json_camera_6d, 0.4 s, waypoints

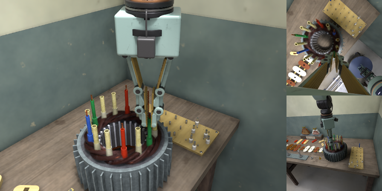R 15 47 584, 1 86 51, 99 5 -12, 9. Camera 565, -1 -85 -52
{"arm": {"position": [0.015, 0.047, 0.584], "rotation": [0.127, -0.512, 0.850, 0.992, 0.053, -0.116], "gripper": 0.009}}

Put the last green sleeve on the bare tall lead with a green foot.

{"arm": {"position": [0.015, 0.049, 0.585], "rotation": [0.126, -0.518, 0.846, 0.992, 0.057, -0.114], "gripper": 0.019}}
